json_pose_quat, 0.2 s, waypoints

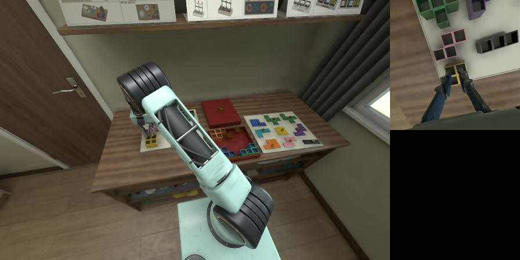R 547 315 96, 1 1 -100, 2 -100 -1, 22. Base. Camera -4 121 733, 63 -12 -77, -18 -98 0
{"arm": {"position": [0.547, 0.315, 0.096], "rotation": [0.006, -1.000, -0.009, -0.005], "gripper": 0.022}, "base": [0.000, 0.000, 0.000]}

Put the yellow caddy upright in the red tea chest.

{"arm": {"position": [0.548, 0.313, 0.085], "rotation": [0.006, -1.000, -0.008, -0.005]}}
